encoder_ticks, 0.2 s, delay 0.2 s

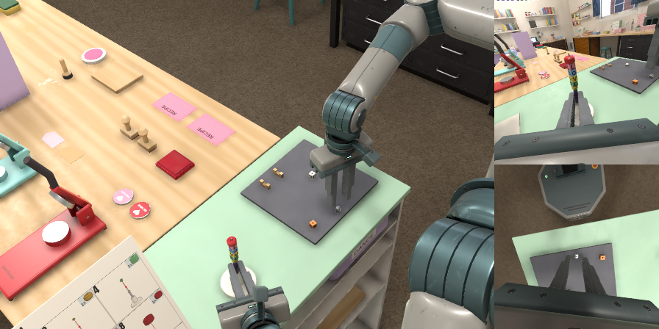R joints 77 24 -102 119 -109 81 -63, 453 -55 864, 0 0 -100, 34 94 0, 29. L joints -21 40 -10 126 -144 24 -5, 498 240 867, 81 -48 -34, -51 -86 -1, 9. Torso joints 771. Base. Camera -4 624 1833, 52 -46 -72, -73 -68 -8
2927,2326,882,3402,803,2965,1335,29,1812,2501,1939,3485,405,2317,1996,9,771,0,0,2048

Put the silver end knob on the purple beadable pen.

2895,2321,864,3375,765,2945,1326,29,1813,2501,1939,3485,405,2320,1997,0,770,0,0,2048
